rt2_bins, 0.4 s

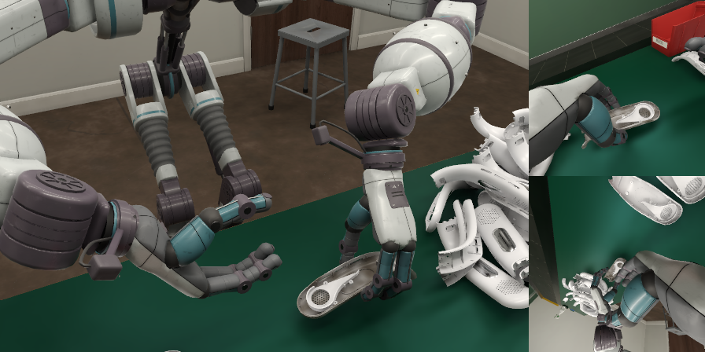R 865 -182 220, 2 99 10, 1 10 -99, 75, tips 21 10 153, 30 105 155, 6 106 155. L 863 -8 67, -6 -25 -97, -100 1 6, 47, tips 22 -23 153, 30 -93 155, 6 -89 155. Camera 1297 -396 655, -73 37 -58, 45 90 1

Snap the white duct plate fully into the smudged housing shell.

0 128 125 132 128 128 128 93 128 128 128 128 128 128 128 128 128 128 127 112 129 128 128 186 128 128 128 128 128 128 128 128 128
